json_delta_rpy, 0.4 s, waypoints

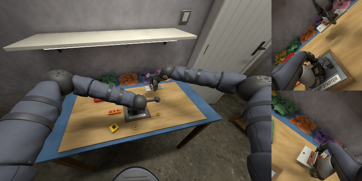R 649 -155 110, 0 0 -100, 99 17 0, 53, tips 15 14 124, 23 81 126, 6 81 125, -10 43 56, -22 41 51. L 502 -23 46, 0 0 -100, -98 -17 0, 35, tips 15 -21 124, 24 -71 125, 7 -71 125, -10 -40 61, -21 -39 55. Base. Head -2 43. Camera 133 -3 563, 73 -2 -69, -3 -100 0

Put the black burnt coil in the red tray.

{"right": {"position": {"x": -0.9, "y": -0.8, "z": 0.4}, "grip": 0.39, "thumb": {"thumb_x": 2.1, "thumb_y": 22.0, "thumb_z": -4.0}, "index": {"index_x": -1.0, "index_y": -12.4, "index_z": -1.2}, "middle": {"middle_x": -0.3, "middle_y": -10.4, "middle_z": -2.0}, "ring": {"ring_x": -0.1, "ring_y": 0.3, "ring_z": -0.1}, "little": {"little_x": 0.4, "little_y": 0.0, "little_z": -0.1}}, "left": {"position": {"x": 0.0, "y": 0.0, "z": 40.0}, "rotation": {"roll": -0.1, "pitch": 0.0, "yaw": 0.0}, "grip": 0.22, "thumb": {"thumb_x": 1.7, "thumb_y": -20.7, "thumb_z": -5.6}, "index": {"index_x": -1.1, "index_y": 10.5, "index_z": -2.2}, "middle": {"middle_x": -0.9, "middle_y": 10.8, "middle_z": -3.7}, "ring": {"ring_x": 0.0, "ring_y": -1.0, "ring_z": -3.8}, "little": {"little_x": -0.1, "little_y": -0.2, "little_z": -2.7}}, "base": {"forward": 0.5, "left": 0.0, "turn_left": 0.0}, "head": {"pan": -0.2, "tilt": 0.0}}
